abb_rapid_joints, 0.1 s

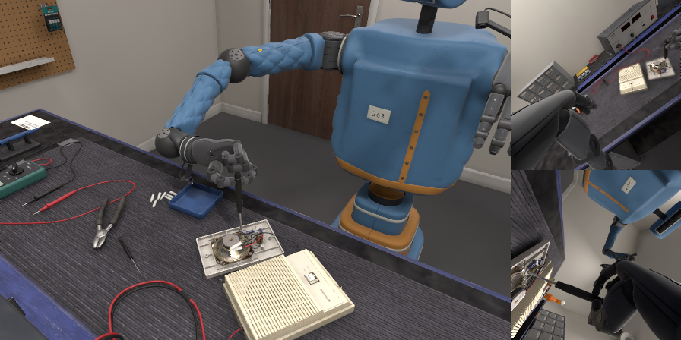R joints 99 35 -124 51 -148 -82 166, 656 -178 149, 60 80 -5, -78 60 19, 0, tips 17 35 107, 25 56 110, 6 45 64, -14 43 56. L joints 115 51 -67 125 85 -104 71, 439 201 280, 0 0 -100, -100 0 0, 96, tips 17 13 122, 29 -106 123, 6 -107 125, -18 -107 121. Torso joints 327. Camera 1105 159 548, -69 -46 -55, -55 83 0
T_ROB_R: MoveAbsJ [99.3,35.1,-124.4,50.5,-148.1,-82.2,166.5], vmax, fine, tool0;
T_ROB_R: g_MoveTo 0.0;
T_ROB_R: Set_thumb [17.1,34.8,107.3];
T_ROB_R: Set_index [24.7,55.6,109.9];
T_ROB_R: Set_middle [5.6,44.7,63.7];
T_ROB_R: Set_ring [-13.6,43.2,56.4];
T_ROB_L: MoveAbsJ [114.7,50.6,-66.8,124.6,84.9,-103.7,71.0], vmax, fine, tool0;
T_ROB_L: g_MoveTo 96.0;
T_ROB_L: Set_thumb [16.9,12.6,122.0];
T_ROB_L: Set_index [29.1,-106.0,123.5];
T_ROB_L: Set_middle [5.6,-106.9,124.6];
T_ROB_L: Set_ring [-18.0,-107.0,121.0];
Set_torso [326.7];

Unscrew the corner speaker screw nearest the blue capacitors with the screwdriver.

T_ROB_R: MoveAbsJ [102.0,40.9,-124.1,63.4,-145.9,-69.5,162.3], vmax, fine, tool0;
T_ROB_R: Set_thumb [20.1,40.3,105.9];
T_ROB_R: Set_index [24.2,47.0,103.4];
T_ROB_R: Set_middle [5.6,44.7,62.7];
T_ROB_R: Set_ring [-13.5,43.3,56.4];
T_ROB_L: MoveAbsJ [114.7,50.6,-66.8,124.7,84.9,-103.7,71.1], vmax, fine, tool0;
